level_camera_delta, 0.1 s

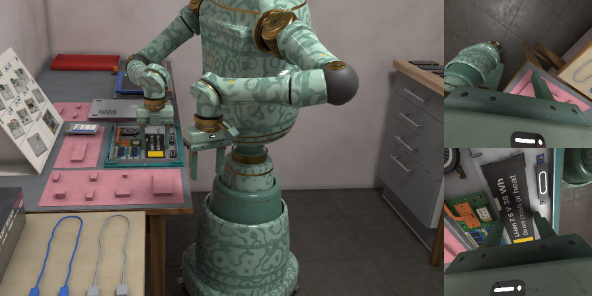R -180 621 1439, 1 100 -1, 99 -1 13, 63. L -12 551 1111, 0 100 1, -88 0 -47, 60. Base. Camera 1446, 2 40 92, 100 -5 0

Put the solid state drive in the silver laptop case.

R499489501500499500500 L500500500 B500500500
